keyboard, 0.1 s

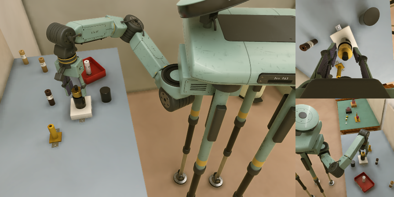R -280 657 709, 0 100 0, 96 0 -27, 48. Base. Camera 767, 0 70 71, 100 0 0

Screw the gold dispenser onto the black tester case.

> q5
